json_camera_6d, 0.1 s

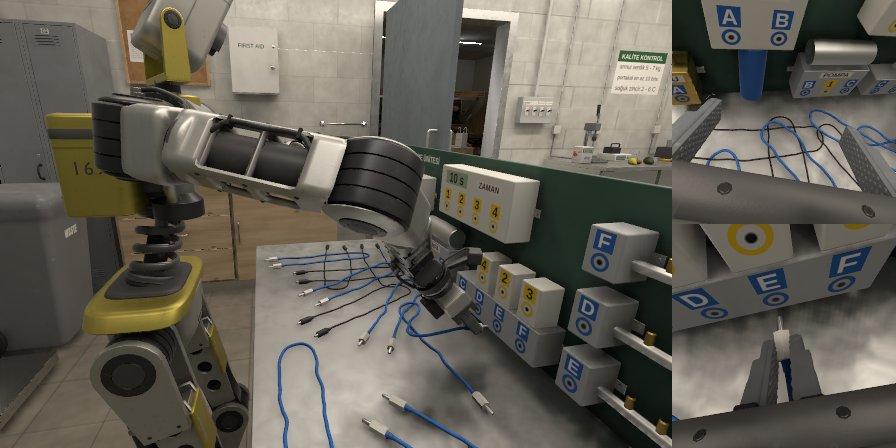R 266 196 673, 65 68 34, 21 27 -94, 12. L 66 -106 1032, 82 57 7, -12 28 -95, 110. Base. Camera 445, 1 -96 -29
{"right": {"position": [0.266, 0.196, 0.673], "rotation": [0.735, -0.677, -0.035, 0.208, 0.274, -0.939], "gripper": 0.012}, "left": {"position": [0.066, -0.106, 1.032], "rotation": [0.566, -0.770, -0.296, -0.116, 0.281, -0.953], "gripper": 0.110}, "base": [0.000, 0.000, 0.000]}

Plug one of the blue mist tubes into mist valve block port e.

{"right": {"position": [0.275, 0.197, 0.676], "rotation": [0.737, -0.675, -0.039, 0.203, 0.276, -0.939], "gripper": 0.000}, "left": {"position": [0.067, -0.107, 1.032], "rotation": [0.565, -0.770, -0.297, -0.117, 0.281, -0.953], "gripper": 0.110}, "base": [0.000, 0.000, 0.000]}
